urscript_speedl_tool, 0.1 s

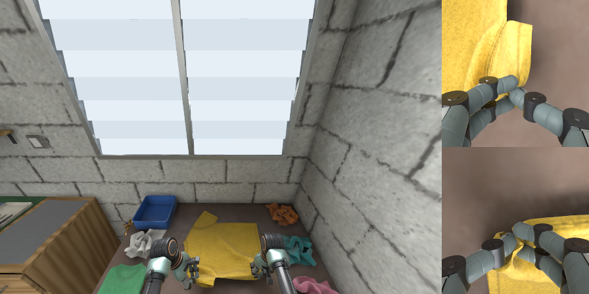R 177 822 321, -8 100 -1, -100 -8 0, 0, tips 0 -6 142, 12 6 144, -12 7 144. L -113 780 289, 37 93 0, 0 0 -100, 0, tips 0 3 141, 12 -6 145, -12 -7 145. Base. Head 0 28. Camera 880, 0 47 88, 100 0 0

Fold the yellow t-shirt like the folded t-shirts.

speedl(in_tool([0.045, 0.005, 0.038, 0.08, 0.05, 0.00]), a=5) # right
rq_move(255) # right
set_thumb([0.000, 0.000, 0.000]) # right
set_index([0.000, 0.000, 0.000]) # right
set_middle([0.000, 0.000, 0.000]) # right
speedl(in_tool([-0.021, 0.076, 0.061, -0.07, 0.01, -0.03]), a=5) # left
rq_move(255) # left
set_thumb([0.000, 0.000, 0.000]) # left
set_index([0.000, 0.000, 0.000]) # left
set_middle([0.000, 0.000, 0.000]) # left
set_base([0.000, 0.000, 0.00])
set_head([0.00, 0.00])
